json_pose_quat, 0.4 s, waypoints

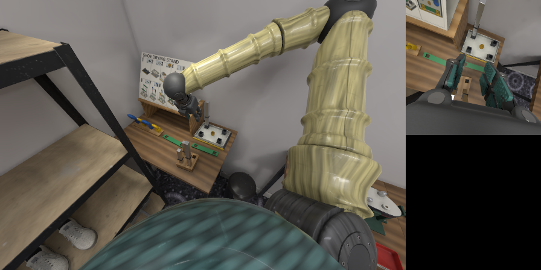R 613 -208 323, 32 -35 -88, -75 -66 0, 42. Base. Head -25 48. Camera 122 -33 754, 61 -28 -74, -41 -91 0
{"arm": {"position": [0.613, -0.208, 0.323], "rotation": [0.098, 0.884, -0.398, 0.223], "gripper": 0.042}, "base": [0.000, 0.000, 0.000], "head": [-0.428, 0.839]}

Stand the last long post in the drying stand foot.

{"arm": {"position": [0.524, -0.128, 0.319], "rotation": [0.093, 0.891, -0.384, 0.223]}, "head": [-0.426, 0.839]}
